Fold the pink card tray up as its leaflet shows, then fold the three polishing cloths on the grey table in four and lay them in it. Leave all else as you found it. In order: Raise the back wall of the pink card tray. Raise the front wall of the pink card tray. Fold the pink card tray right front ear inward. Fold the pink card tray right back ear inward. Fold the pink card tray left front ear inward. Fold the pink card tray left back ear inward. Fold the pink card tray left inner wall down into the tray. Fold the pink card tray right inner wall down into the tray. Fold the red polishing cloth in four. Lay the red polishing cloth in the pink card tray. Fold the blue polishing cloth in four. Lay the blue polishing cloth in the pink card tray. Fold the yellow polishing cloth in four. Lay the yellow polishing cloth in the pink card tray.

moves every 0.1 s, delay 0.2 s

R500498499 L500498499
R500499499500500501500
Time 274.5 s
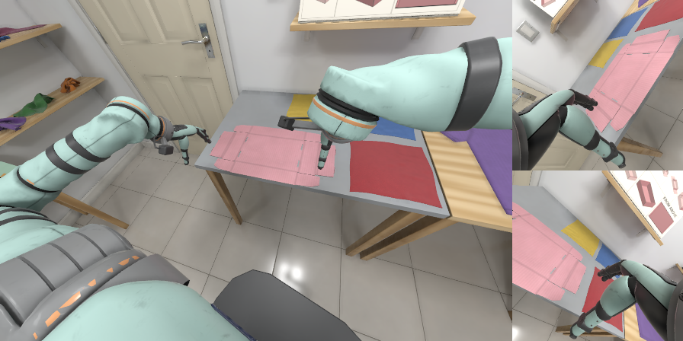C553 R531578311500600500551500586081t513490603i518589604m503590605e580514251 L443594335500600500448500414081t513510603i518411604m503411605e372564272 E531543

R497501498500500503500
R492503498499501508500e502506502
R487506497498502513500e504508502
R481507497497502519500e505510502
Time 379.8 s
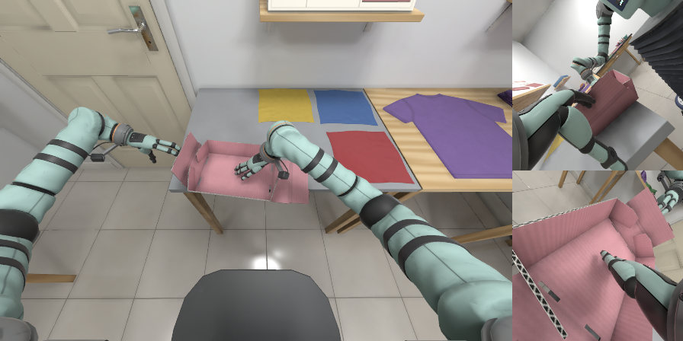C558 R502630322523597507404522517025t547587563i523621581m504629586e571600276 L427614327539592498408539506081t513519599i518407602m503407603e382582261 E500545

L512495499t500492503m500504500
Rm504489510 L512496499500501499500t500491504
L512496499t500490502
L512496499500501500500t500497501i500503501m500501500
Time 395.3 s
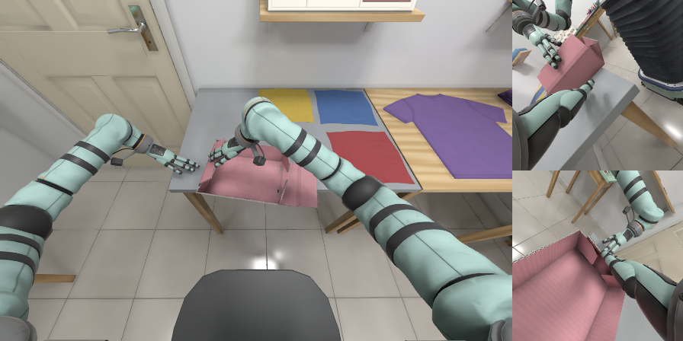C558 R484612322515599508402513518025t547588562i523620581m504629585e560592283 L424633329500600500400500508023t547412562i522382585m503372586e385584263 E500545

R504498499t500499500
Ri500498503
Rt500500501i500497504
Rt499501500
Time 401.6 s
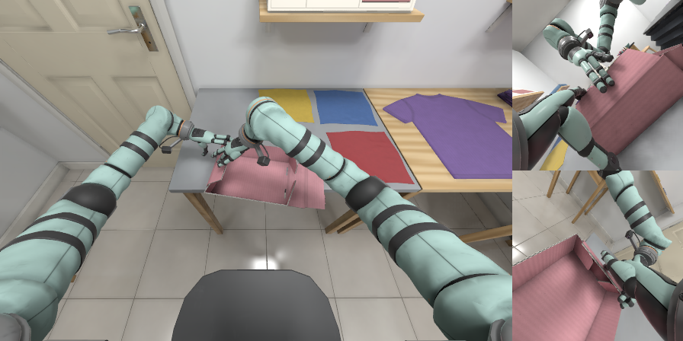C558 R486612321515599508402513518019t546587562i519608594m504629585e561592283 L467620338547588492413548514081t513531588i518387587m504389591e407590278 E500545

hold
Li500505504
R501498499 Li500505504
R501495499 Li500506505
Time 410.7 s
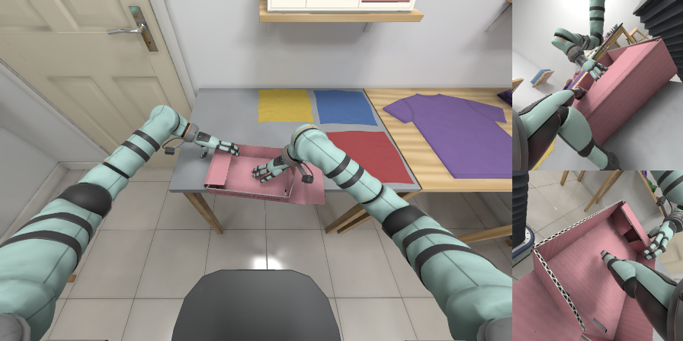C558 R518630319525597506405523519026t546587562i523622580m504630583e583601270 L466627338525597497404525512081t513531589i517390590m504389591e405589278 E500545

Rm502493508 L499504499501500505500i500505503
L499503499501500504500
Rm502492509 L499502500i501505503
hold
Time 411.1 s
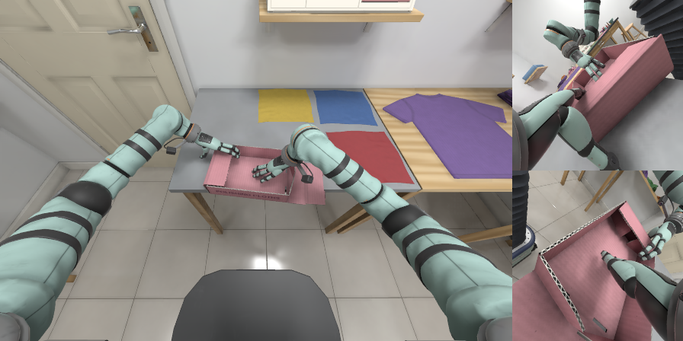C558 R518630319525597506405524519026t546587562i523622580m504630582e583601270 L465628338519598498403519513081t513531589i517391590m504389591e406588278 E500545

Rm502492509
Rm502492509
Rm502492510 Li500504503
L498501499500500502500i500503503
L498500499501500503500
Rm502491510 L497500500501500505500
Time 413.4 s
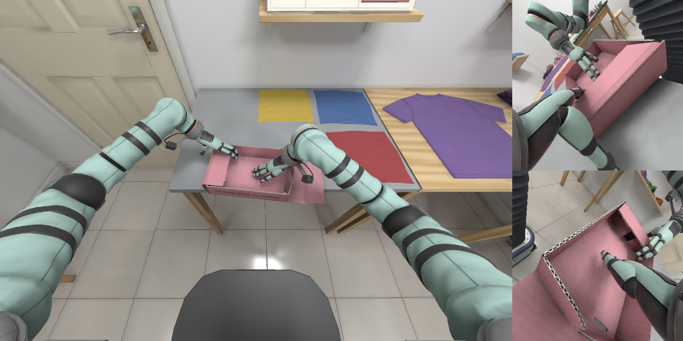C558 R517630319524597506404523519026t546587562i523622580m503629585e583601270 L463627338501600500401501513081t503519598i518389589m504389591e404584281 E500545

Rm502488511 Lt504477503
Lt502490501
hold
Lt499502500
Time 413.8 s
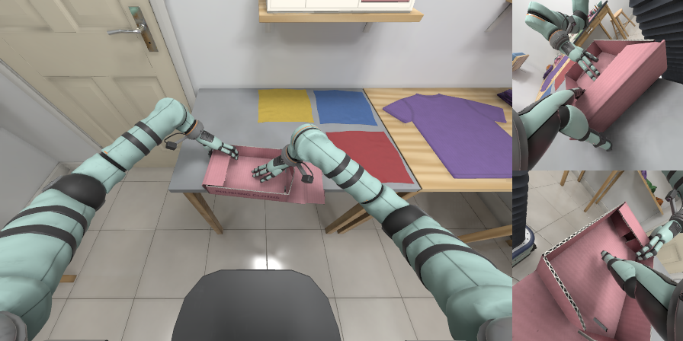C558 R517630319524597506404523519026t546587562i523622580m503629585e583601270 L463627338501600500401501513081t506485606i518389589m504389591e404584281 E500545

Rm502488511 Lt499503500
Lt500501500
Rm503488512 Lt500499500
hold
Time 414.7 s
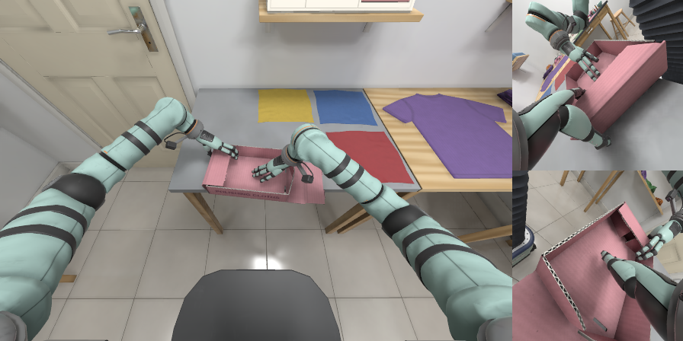C558 R517630319524597506404523519026t546587562i523622580m504629585e583601270 L463626338501600500401501513080t506483606i518390590m504389591e404584281 E500545

Rm502488511 L500493499
L500494499
L501495499
Lt501499500
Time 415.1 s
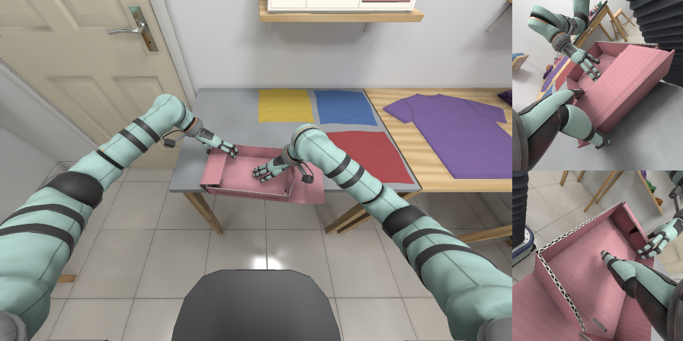C558 R518630319524597506404523519025t546587562i523622580m504628586e584601270 L463624338500600500401500513077t506482606i518396594m504389591e404582281 E500545

hold
L500499500t501497499
Rm502489510 Lt501497499
Lt501496499
L502500499t501496499
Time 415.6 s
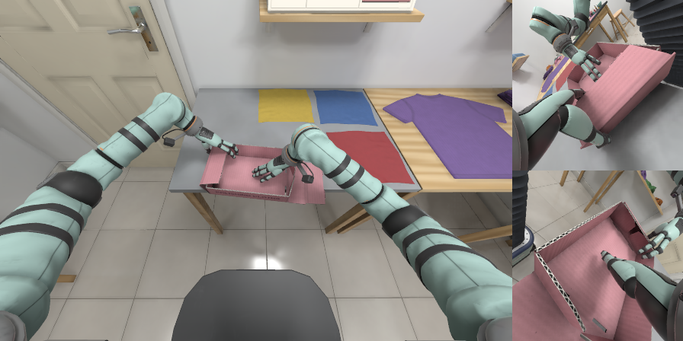C558 R518630319524597506404523519025t546587562i523622580m504628586e584601270 L463623338500600500401500513074t507480606i518397595m504389591e404582281 E500545

L504500499t501496499
Rm502490510 L505501498t502501499
L506501498t504503499
L506502498t506504499
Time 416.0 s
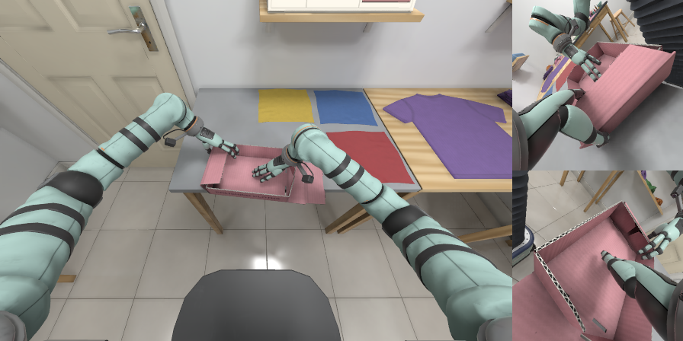C558 R518630319524597506404523519025t546587562i523622580m504628586e584601270 L464623338500600500401500513073t508479605i518397595m504389591e404582281 E500545

L505502498t507499499
Rm501490509 L503503498t508491497
L503504498t508482495
L502504498
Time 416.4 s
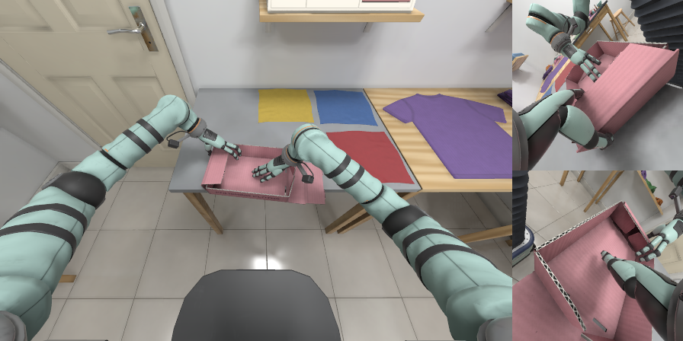C558 R518630319524597506404523519026t546587562i523622580m504629586e584601270 L466624337500600500401500513077t514483604i518397595m504389591e405583281 E500545

L502504499t503488501
Rm501490509 L502503499t502485501
hold
hold
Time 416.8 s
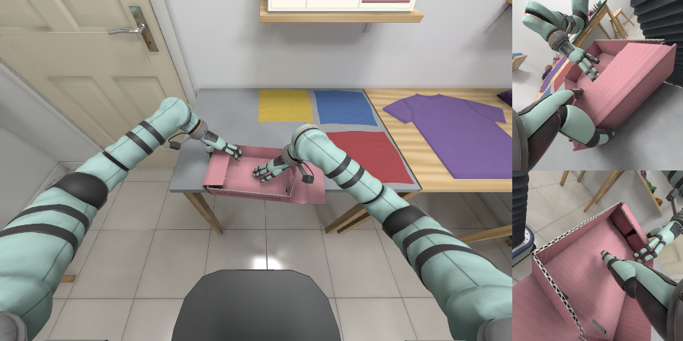C558 R518630319524597506404523519025t546587562i523622580m504627587e584601270 L466626337500600500401500513074t518479605i518395594m504389591e406584281 E500545

Lt500488498i500503502
hold
Rm501492508 L501502499
L501504499
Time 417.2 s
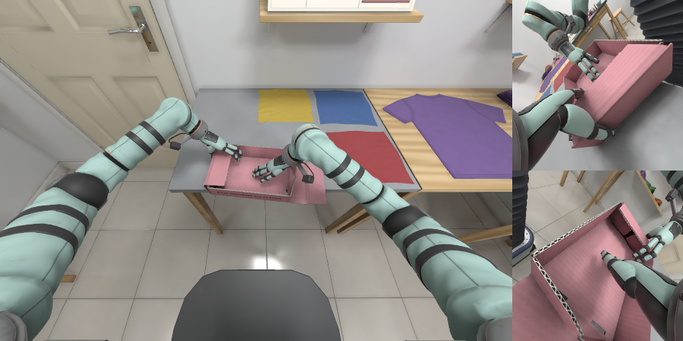C558 R518630319524597507404522519024t546587562i523622580m504626588e584601270 L466626337500600500401500513072t518477606i518395594m504389591e406584281 E500545

Rm501493507 L501505499
Rm501494506 L500506499
Rm501495506 L500506499
Rm501495505 L500505499
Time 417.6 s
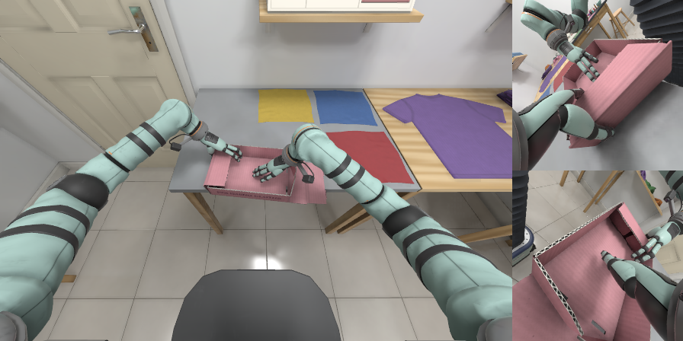C558 R518630319524597507404522519025t546587562i523622580m504627588e584601270 L466627337500600500401500513072t518477606i518395594m504389591e406584281 E500545

L498504499
Rm501493507 L496503500
Rm501495505 L494503500
L492503500t501491499
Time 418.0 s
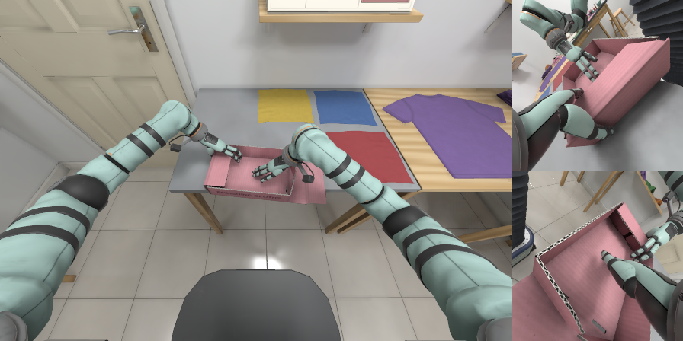C558 R518630319524597506404522519025t546587562i523622580m504628587e584601270 L466628337500600500401500513070t517475606i518394593m504389591e405585281 E500545

L492503500t500491499i500506504
L493502500t500490499
L494502500
Rm500492508
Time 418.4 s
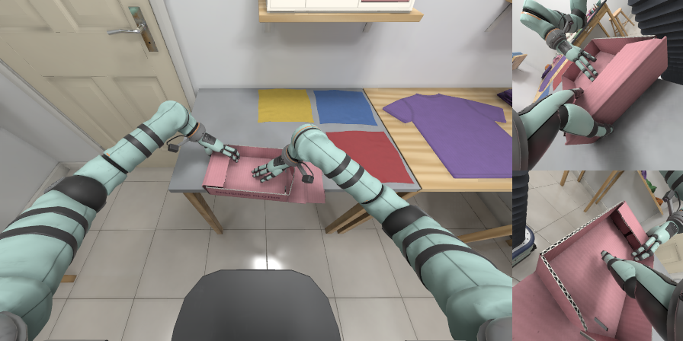C558 R518630319524597506404523519026t546587562i523622580m504630584e583601270 L464628337500600500401500513068t518472606i518393592m504389591e404585280 E500545

hold
Rm500491509
hold
hold
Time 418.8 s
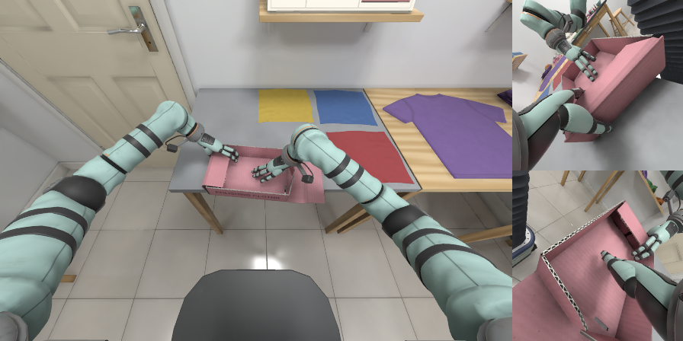C558 R518630319525597506405523519026t546587562i523622580m504630584e583601270 L463629337500600500401500513066t518469606i518392591m504389591e404585280 E500545

hold
R501501500499500497500m501491510
R501498500499499497500
R500496501m500490510
R498492501499499498500m500491509
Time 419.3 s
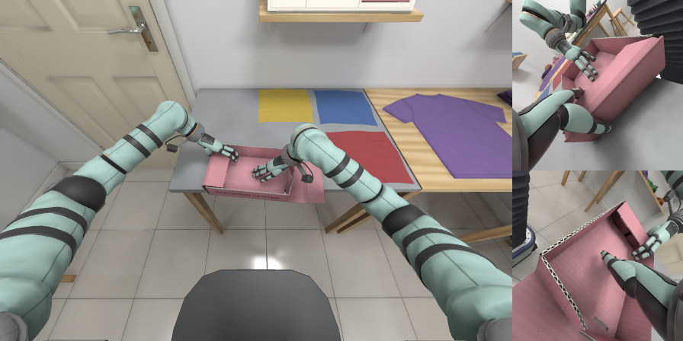C558 R518630319525597506405524518026t546587562i523622580m504630584e583601270 L463629337500600500401500513066t518469606i518392591m504389591e404585280 E500545

R496488501500498498500e494495508
R492481501m500494505e491492512
R486475501m500505495
R480472501m500507493
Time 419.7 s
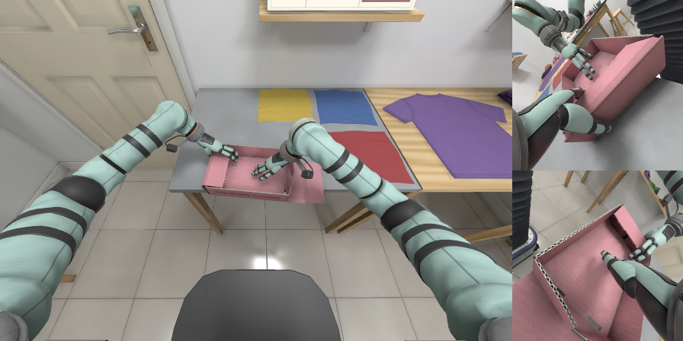C558 R516626319527596506405525516022t546587562i523622580m504621594e582599272 L463628337500600500401500513066t518469606i518392591m504389591e404584280 E500545

R476472501m500508492
R475479502
R475488502
R476495502
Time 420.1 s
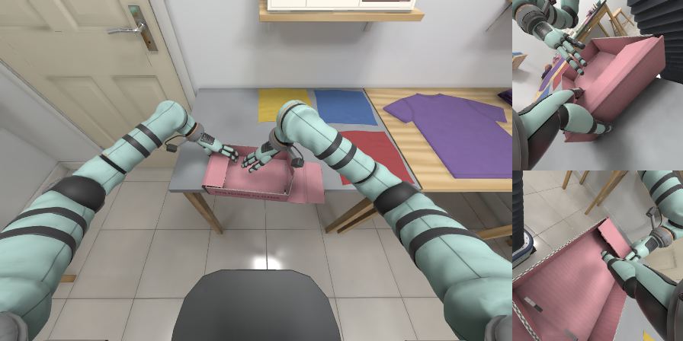C558 R507614320527596507405526516025t546587562i523622580m504627587e577592280 L463628337500600500401500513066t518469606i518392591m504389591e404585279 E500545

R476498502
R480499501e480501503
R486499500
R493502500
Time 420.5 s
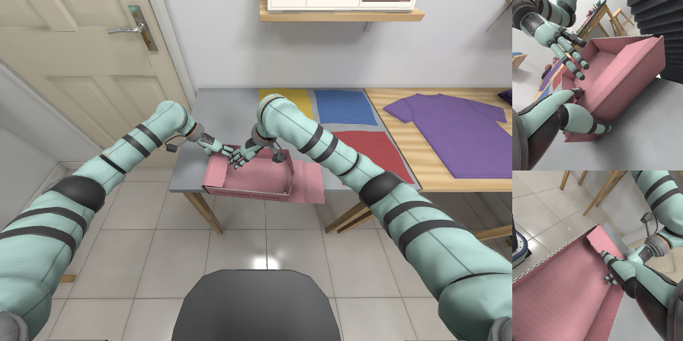C558 R497613321527596506405526516025t546587562i523622580m504629586e568589284 L463628337500600500401500513066t518469606i518392591m504389591e404584279 E500545

R497505500
R498506499
R499506499
R500505499 L500500499
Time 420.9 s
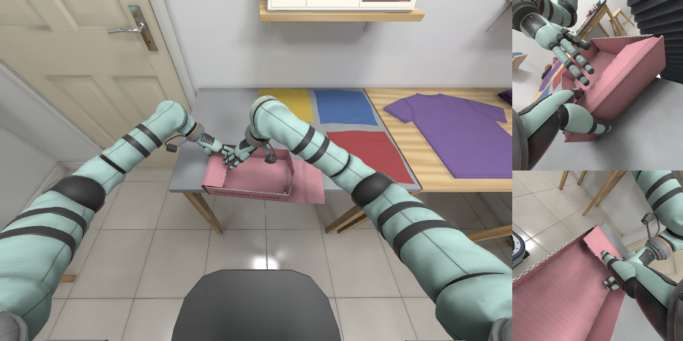C558 R494614322527596506405526516025t546587562i523622580m504629586e564590284 L463628337500600500401500513066t518469606i518392592m504389591e404584279 E500545

R501504499 L501499499
R502503499 L502498499
R502503499 L503497498
R502503499 L504496498i500504503
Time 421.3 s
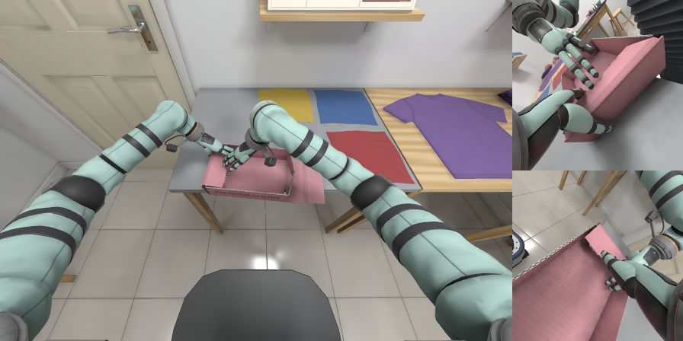C558 R494617322527596506405525516026t546587562i523622580m504629585e564591283 L463628336500600500401500513065t518470606i518394593m504389591e404584279 E500545

R502502499 L504495498t501492498i500502501
Rm499499502
L503496499
hold
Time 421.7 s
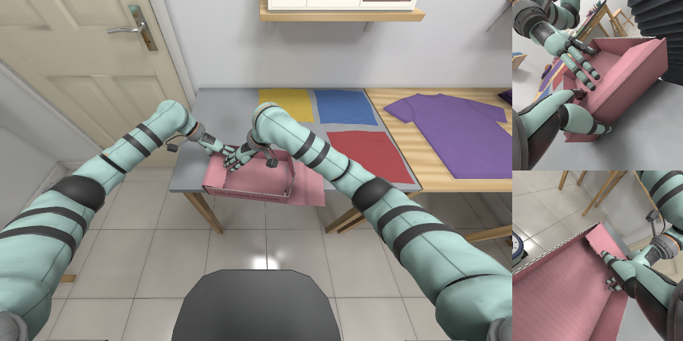C558 R494618322526596507404524516026t546587562i523622580m505630585e565592282 L464628336500600500401500513065t517470607i518396594m504389591e404584279 E500545

Rm498498503
Rm498497503 Lt500501500i500497498m500502503
Rm498499500 Lt500501500i502488490m500505508
Lt500499500i504484486
Lt500498500i502490493m500501504
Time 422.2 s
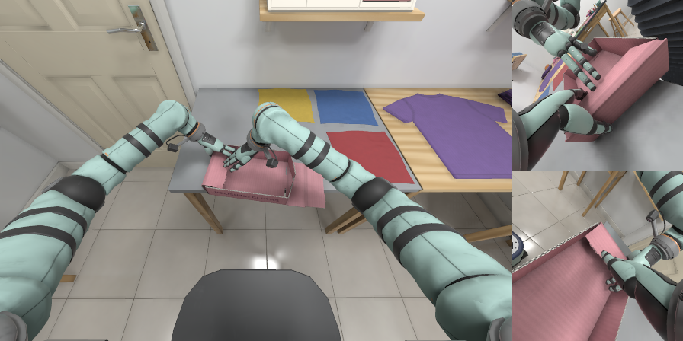C558 R494618322526596507404524516025t546587562i523622580m504628587e565592283 L464628336500600500401500513065t517471607i518396594m504390591e404584280 E500545

Rm499501498 Li501498499m500495500
Rm499501497 Li499503504m500494499
Rm499501497 Lm500494498
Rm499502496 Lm500493497
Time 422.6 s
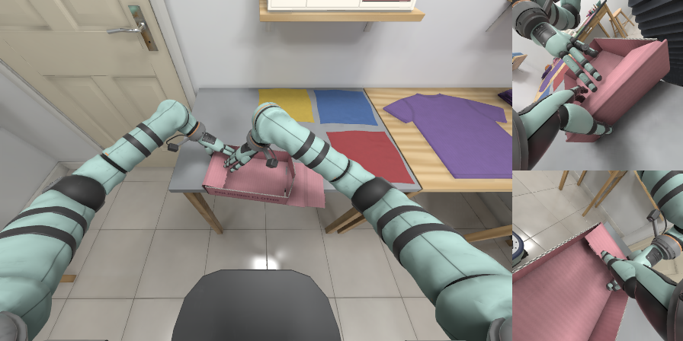C558 R494618322526596507404525515025t546587562i523622580m504627588e565592283 L464627336500600500401500513073t517472607i521382584m504391598e404584280 E500545

Rm499502495 Lm500494497
Lm500496498
Rm499501495 Lm500498499
Rm499502496
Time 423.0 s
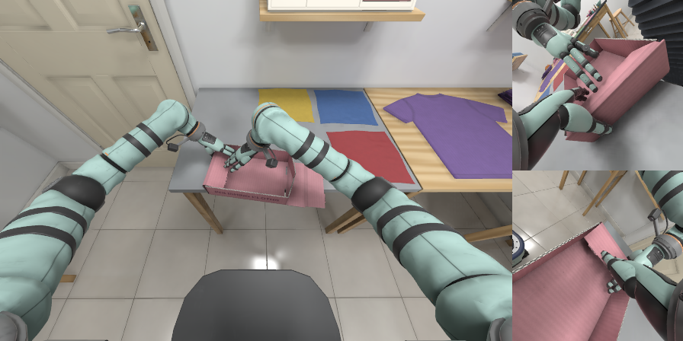C558 R494618322527596507405525516025t546587562i523622580m504628588e565592283 L464627336500600500401500513075t517472607i520385587m503382595e404584280 E500545

Rm499504494
Rm499501499
hold
R500501499m500499502 L500498499
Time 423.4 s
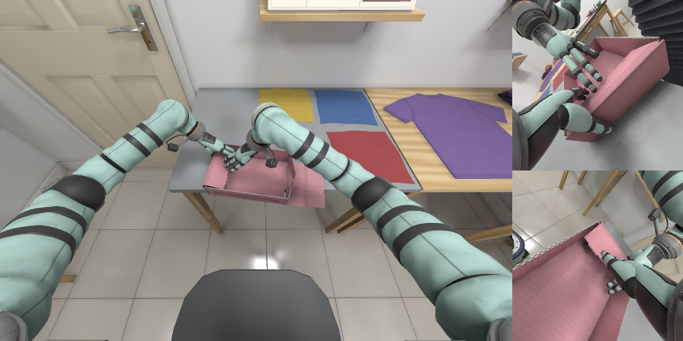C558 R494618322527596506405525516026t546587562i523622580m503629583e565592283 L464627336500600500401500513076t517472607i520385587m503380594e404584280 E500545

R500503499m501499502 L500497499
R500504499m501499503 L500496499
R500505499 L500496499
R499505499 L500496499
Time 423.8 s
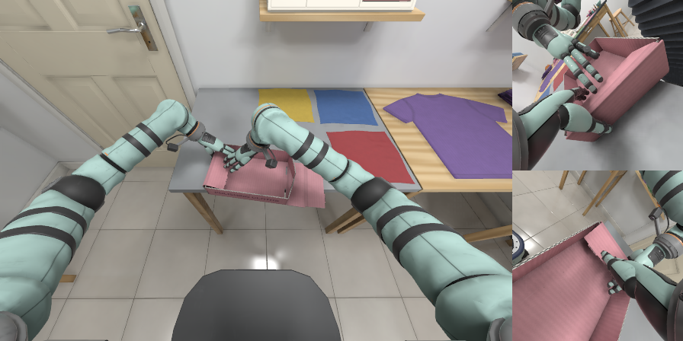C558 R494619322526596507405525516026t546587562i523622580m502630582e565592282 L464627336500600500401500513076t517471607i520385587m503380594e404584280 E500545

R499504499m502498503
R499504500m502498503 L499497500
Rm502498504
R500501499m502499502
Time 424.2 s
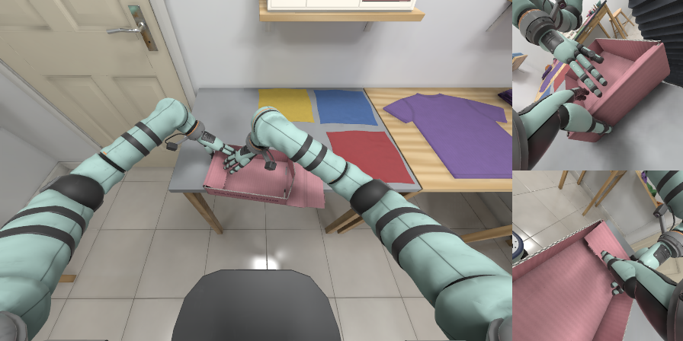C558 R494621322526596507404525516026t546587562i523622580m503630583e564594282 L464626336500600500401500513076t517471607i520385587m503380594e404584280 E500545

Rm501497504
Rm501495505
Rm501499501
R501500499 Lt496488498i498510508m500535512
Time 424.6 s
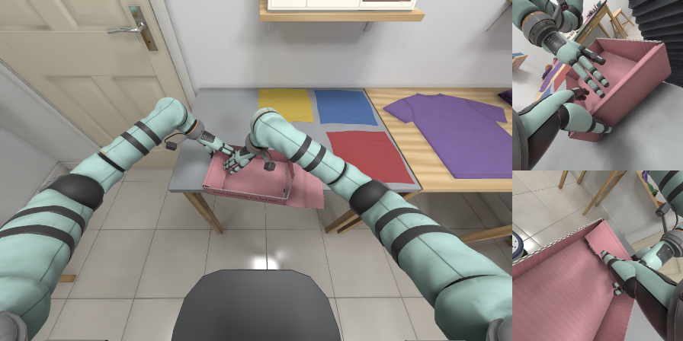C558 R493621322526596506404525516025t546587562i523622580m504629586e564594282 L464626336500600500401500513076t517471607i520385587m503380594e404583280 E500545

R500501498m500502496
R499502498500501499500m500503496 Li498510507
R498502498500502499500m501503495 L500499499500501500500i499509506
R497502498500502500500m501503494 L499499499i500508505m500499500
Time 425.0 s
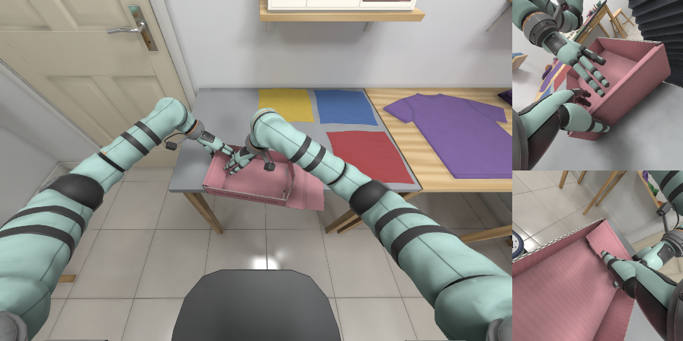C558 R493622322527596506405525516024t546587562i523622580m504625590e564594281 L464626336500600500401500513054t514466606i519392593m503407605e404583280 E500545

R496503498m501503494 L499499499500501500500i500506504
R497503499m501503494 L499499499500502500500i500506504
R497502499m501503495 Li500505503
R498501499m501505494 Li500506504
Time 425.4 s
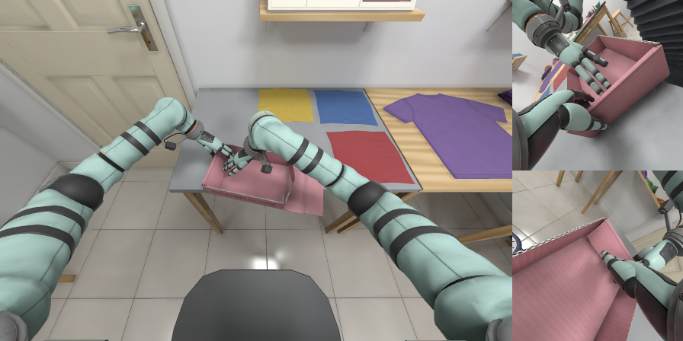C558 R492623321527596506405525518024t546587562i523622580m504626588e563595281 L463626336500600500401500514043t513463605i518402599m503411605e404583280 E500545

Rm501503497 Li500507503
Rm501506494 Li500506503
Li500505502
Rm500501499
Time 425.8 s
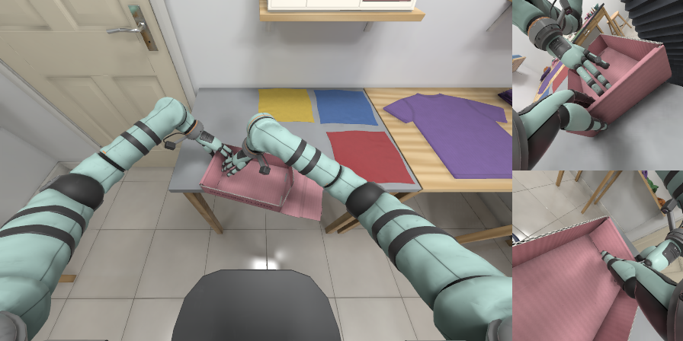C558 R491624321527596506405525518025t546587562i523622580m504628584e562595281 L463626336500600500401500516040t513463605i518409603m503410605e404583280 E500545

Rm499500501 Li500503501
Li500505500
Rm498499502
Li500501500
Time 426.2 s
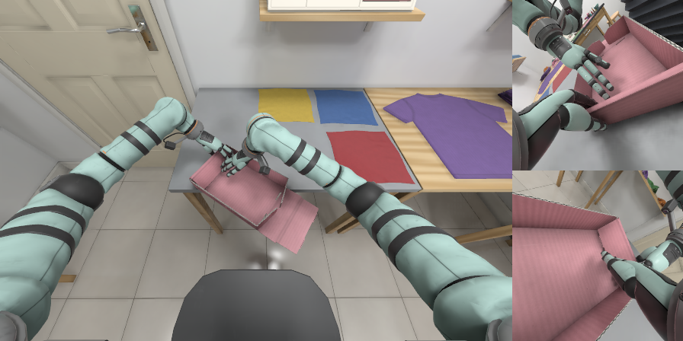C558 R491624321527596506405525518026t546587562i523622580m505631583e562595281 L463626336500600500401500516038t511462605i518414605m504409605e404583280 E500545

Rm498499502 Lt502487496i500504502m500504501
Rm498499502 Lt504477490i499512503m500508501
Rm498499502 Lt505471485i499519502m500512501
Rm499499501 Lt504478488m500511501
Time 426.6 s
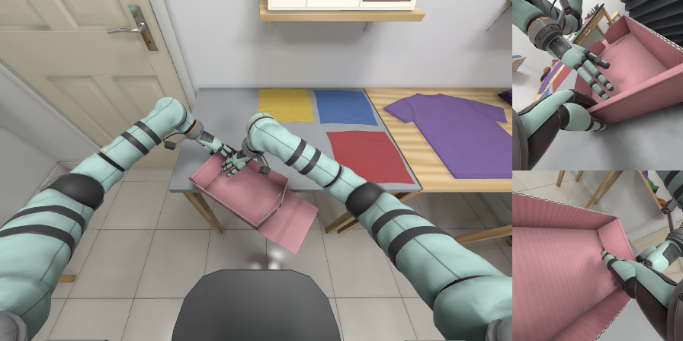C558 R491624321527596506405525518026t546587562i523622580m504630585e562595281 L463626336500600500401500516035t511461605i518416606m504410605e404583280 E500545

Rm500497503 L500498498t503482490i499517501m500511501
Rm501500499
hold
hold
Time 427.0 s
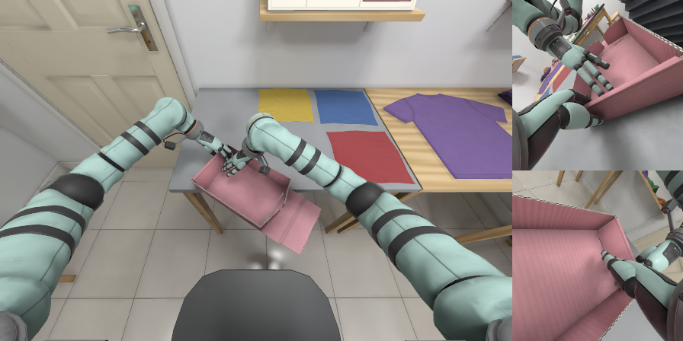C558 R491624321527596506405526518025t546587562i523622580m503628587e562595281 L463626336500600500401500516024t512453602i518420607m504413606e404583280 E500545

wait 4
R501499499
hold
Lt503483491m500509500
hold
R502498499 Lt503479488i499518500m500510500
